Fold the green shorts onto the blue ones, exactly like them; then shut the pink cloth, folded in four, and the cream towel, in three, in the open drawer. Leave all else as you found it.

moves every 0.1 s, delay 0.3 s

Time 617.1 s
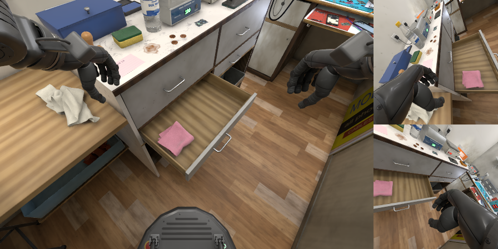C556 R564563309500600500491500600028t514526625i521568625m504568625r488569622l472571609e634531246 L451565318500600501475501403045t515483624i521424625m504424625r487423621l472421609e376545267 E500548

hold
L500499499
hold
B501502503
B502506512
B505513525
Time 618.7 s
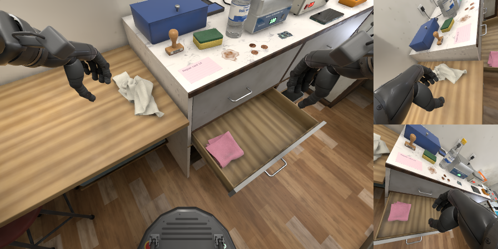C556 R564563309500600500491500600028t514526625i521568625m504568625r488569622l472571609e631530250 L448564318500600500474500403045t515483624i521424625m504424625r487423621l472421609e371545262 E500548

L500499499 B511532559
L501498498500501500500 B509526549
B507519536
B504512523
B502505510
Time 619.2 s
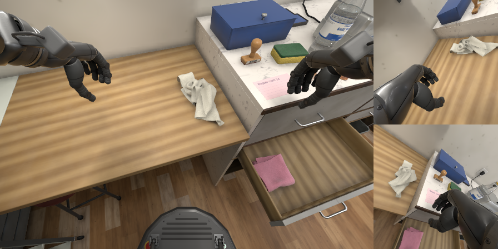C556 R565563309500600500491500600028t514526625i521568625m504568625r488569622l472571609e635530245 L448564318500600500474500403045t515483624i521424625m504424625r487423621l472421609e375545264 E500548

hold
hold
L501499500
L499500500
hold
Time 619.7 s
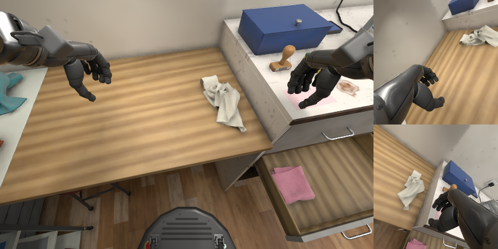C556 R565563309500600500491500600028t514526625i521568625m504568625r488569622l472571609e634531246 L448564318500600500474500404045t515483624i521424625m504424625r487423621l472421609e374545265 E500548

hold
hold
hold
L503499500500501500500
L507499500501502501500
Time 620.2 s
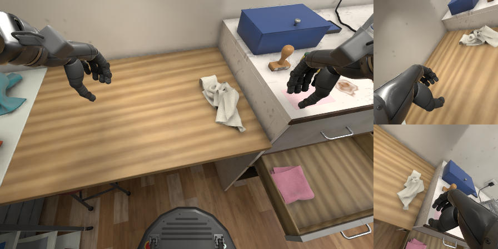C556 R564563309500600500491500600028t514526625i521568625m504568625r488569622l472571609e634531246 L448564318500600500474500404045t515483624i521424625m504424625r487423621l472421609e374545265 E500548

L514500501501504501500
L520500502502506502500
L527501504502509502500
L532502505503511503500
L534503505503512503500
L535503505503512504500
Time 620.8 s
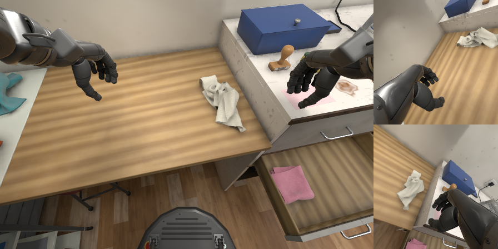C556 R564563309500600500491500600028t514526625i521568625m504568625r488569622l472571609e634531246 L455564319498600502466501406045t515483624i521424625m504424625r487423621l472421609e378545271 E500548

L535503505503511503500
L535503505503511503500
L534504505503512503500
L534504504503512503500e524498520
L534504504503512503500
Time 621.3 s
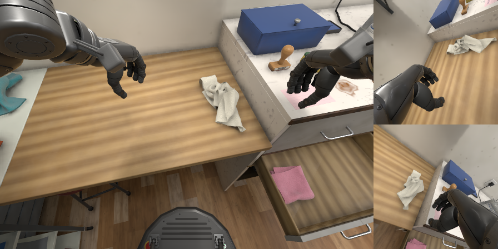C556 R564563309500600500491500600028t515526625i521568625m504568625r488569622l472571609e634531246 L470566322494600507450503413045t515483624i521424625m504424625r487423621l472421609e389546284 E500548

L534504505504511503500
L534505505503511503500
L534505505503512503500
L534506505503512503500
L534506505504511502500
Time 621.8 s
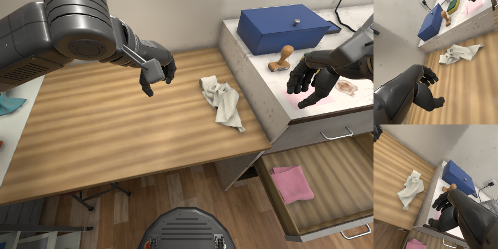C556 R564563310500600500491500600028t515526625i521568625m504568625r488569622l472571609e634531246 L486569325490599513435504424045t515483624i521424625m504424625r487423621l472421609e402546293 E500548

L536505504505511501500
L538505504505511501500
L540506504505511501500e531500512
L541507504505510501500
L541507504506510501500
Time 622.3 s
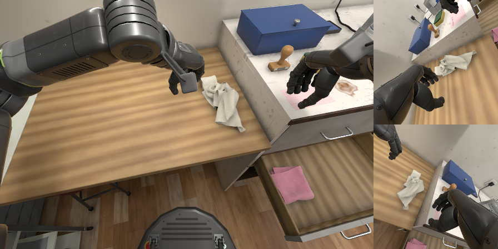C556 R564563309500600500491500600028t515526625i521568625m504568625r488569622l472571609e634531246 L503572328489597521421504438045t515483624i521424625m504424625r487423621l472421609e415547300 E500548

L541507504506511501500
L539508505506511501500
L536510505505511502500
L532511505505510502500
L529512506505511501500
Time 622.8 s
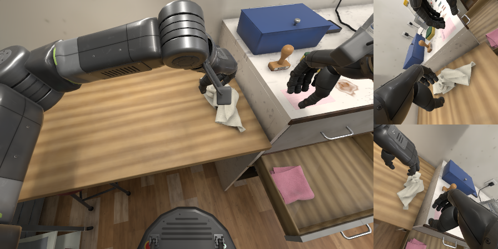C556 R564563309500600500491500600028t514526625i521568625m504568625r488569622l472571609e634530246 L523575330491595531412507454045t515483624i521424625m504424625r487423621l472421609e430548304 E500548

L524514507505511501500
L518516508505510501500
L512520509504507500500e507509500
L507526511503505500500
L503529513
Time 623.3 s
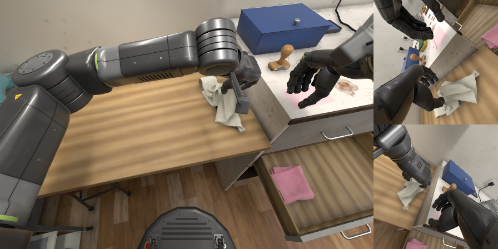C556 R564563309500600500491500600028t514526625i521568625m504568625r488569622l472571609e633530246 L538581334494592539405507470045t515483624i521424625m504424625r487423621l472421609e441551305 E500548

L501530513
L500523510
L500516507
L499507503
hold
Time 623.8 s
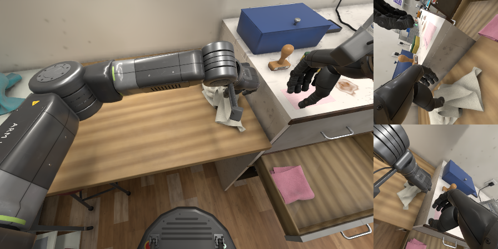C556 R564563309500600500491500600028t514526625i521568625m504568625r488569622l472571609e633530246 L541594340496590543403507476045t515483624i521424625m504424625r487423621l472421609e442557304 E500548

hold
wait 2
Lt500497500i500502500m500502500r500503500l500503500
L499500500t500495500i500504500m500504500r500505500l500505500
L498500500i500504500m499504500r500505500l500505500
Lt500496500i500504500m499504500r500505500l500505500
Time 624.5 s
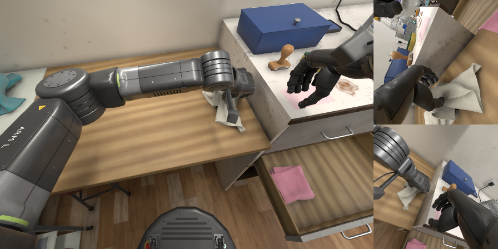C556 R564563309500600500491500600028t514526625i521568625m504568625r488569622l472571609e633530246 L541597341496590543403507476044t515483624i521424625m505424625r487424621l472422609e442559304 E500548

L498500499t500497500i500504500m500504500r500505500l500505500
L498500499t500497500i500504500m500504500r500505500l500505500
L498500499t500496500i500504500m500504500r500505500l500505500
L498500499i500504500m500504500r500505500l500505500
Lt500496500i500504500m500504500r500505500l501505500
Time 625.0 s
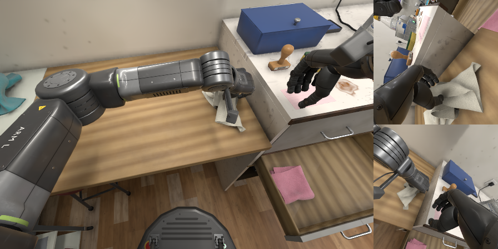C556 R564563309500600500491500600028t514526625i521568625m504568625r488569622l472571609e633530246 L541598342496590543403507476030t515476624i521431625m504431625r487433621l472431609e442559304 E500548

Lt500496500i500504500m500504500r500505500l501505500
Lt499496500i500504500m500504500r500505500l500505500
Lt499496500i500504500m500504500r500505500l500505500
Lt500496500i500504500m500504500r500505500l500505500
Lt500496500i500504500m500504500r500505500l500505500
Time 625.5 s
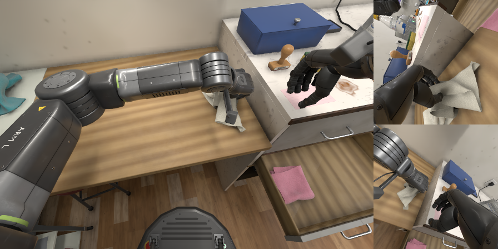C556 R564563309500600500491500600028t514526625i521568625m504568625r488569622l472571609e633530246 L540598342496590543403507476019t515471624i521437625m504437625r487440622l473438609e441559304 E500548

Lt500496500i500504500m500504500r500505500l500505500
Lt500496500i500505500m500504500r500505500l500505500
Lt500495500i500505500m500505500r500505500l500505500
Lt500495500i500505500m500505500r500505500l500505500
Lt500495500i500505500m500505500
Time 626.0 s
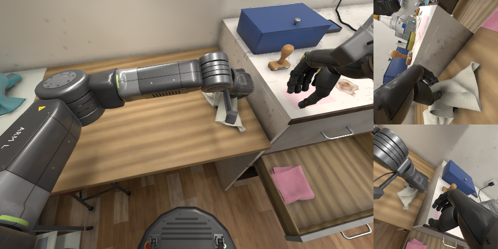C556 R564563309500600500491500600028t514526625i521568625m504568625r488569622l472571609e633530246 L540598342496590543403507476007t515465624i521443625m504443625r487448622l472446609e441559304 E500548

Lt500495500i500505500m500505500
Lt500493500i500506499m500505500
Lm500503499
Lt502477491i498513495m501507496
Lt505460480i497522490m501512494
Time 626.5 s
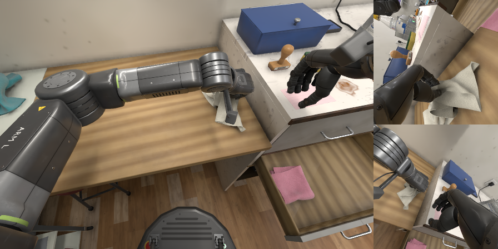C556 R564563309500600500491500600028t514526625i521568625m504568625r488569622l472571609e633530246 L540598342496590543403507476000t515463626i522448626m504449627r487453622l472451609e441559304 E500548

Lt507451469i496528485m502515491
hold
Lm504513492
Lt507451470
L498496499
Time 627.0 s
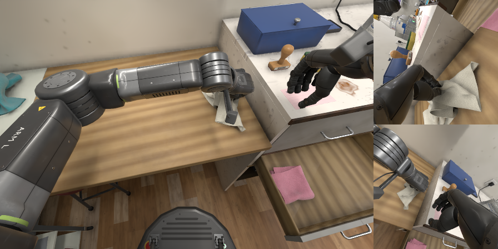C556 R564563309500600500491500600028t514526625i521568625m504568625r488569622l472571609e633530246 L540598342496590543403507476000t515461626i522448626m502451625r487453622l472451609e441559304 E500548

L498493498499500500500
L496486498498499500500
L495481497498499499500
L492477495497498499500
L489476494497498499500
L487478493496496499500e491486501
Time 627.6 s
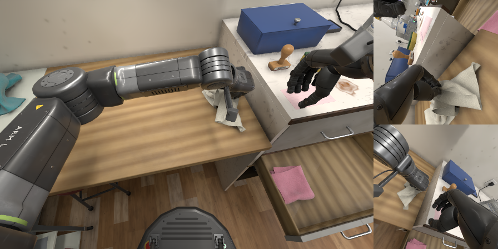C556 R564563309500600500491500600028t514526625i521568625m504568625r488569622l472571609e633530246 L539594341496591541403507475000t515461626i522448626m502451625r487453622l472451609e441557304 E500548

L486482493495494498500
L485484492495492498500
L483486492495492498500
L482487491495492498500
L480489491495491498500
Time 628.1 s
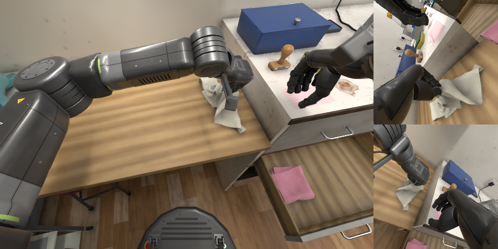C556 R564563309500600500491500600028t514526625i521568625m504568625r488569622l472571609e634530246 L534585338495594534406507467000t515461626i522448626m502450625r487453622l472451609e436552305 E500548

L478490490495491498500
L477492490495491498500
L478494491495493498500
L481496492496494498500
L485498494497495499500
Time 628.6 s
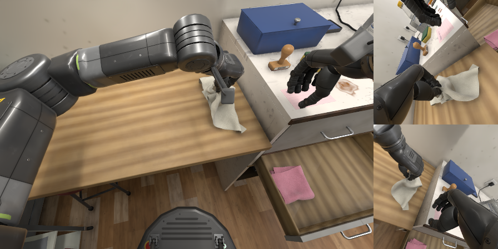C556 R564563309500600500491500600028t514526625i521568625m504568625r488569622l472571609e634530246 L525581334494596526412507454000t515461626i522448626m502450626r487453622l472451609e429551303 E500548

L490499495498497499500
L495499497499498500500
hold
hold
hold
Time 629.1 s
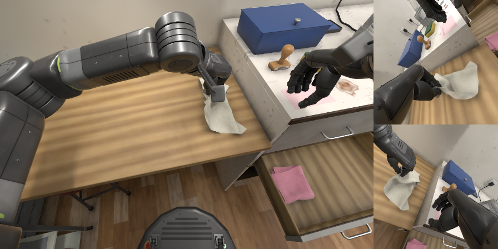C556 R564563309500600500491500600028t514526625i521568625m504568625r488569622l472571609e634530245 L519580331495598521415507447000t515461626i522448626m502450626r487453622l472451609e423552302 E500548

hold
L496499498500499500500
L493500497500498499500
L488501495499495499500
L484502494499493498500
L479503492498490498500
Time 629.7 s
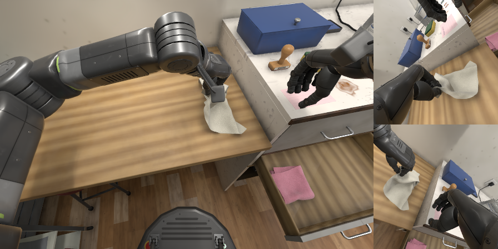C556 R564563309500600500491500600028t514526625i521568625m504568625r488569622l472571609e634530245 L518580331494598521416507446000t515461626i522448626m502450626r487453622l472451609e423552302 E500548

L475504491498489498500
L472505490498487498500e479502492
L471505491498487498500
L471506491498487498500
L472506492498487498500
